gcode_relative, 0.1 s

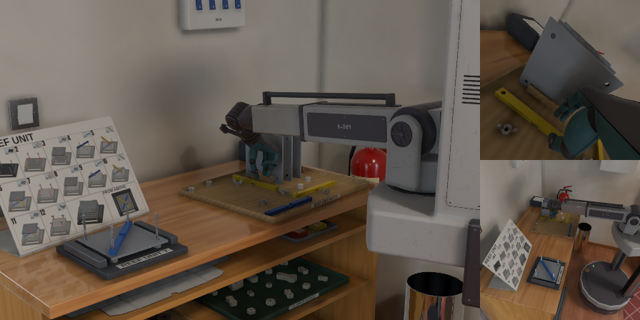R 627 -388 51, 0 1 -100, -33 -94 -1, 28, tips 15 26 122, 24 69 123, 7 69 123, -8 31 78, -19 33 70. Base. Camera -214 1448 627, 43 -86 -25, -90 -45 -1

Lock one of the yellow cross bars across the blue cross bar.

G91 G1 X1.0 Y0.0 Z-6.9 A0.0 B0.0 C0.0 S28.7
